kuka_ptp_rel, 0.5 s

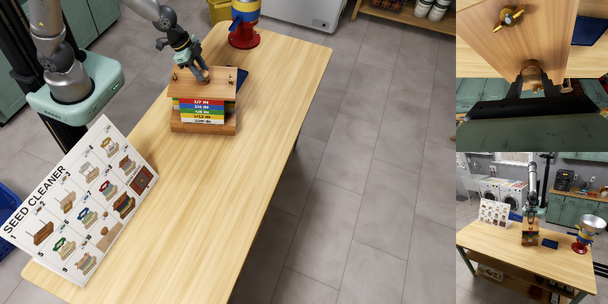R joints -15 10 8 122 -17 20 26, 514 172 239, 48 11 -87, -19 98 2, 40. Torso joints 526. Base. Camera 955 -620 1052, -23 53 -82, 91 41 1

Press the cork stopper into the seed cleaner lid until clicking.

PTP_REL {A1 -0.16, A2 -0.06, A3 -0.09, A4 0.05, A5 -0.30, A6 0.08, A7 0.27}
GRIP(69.1)
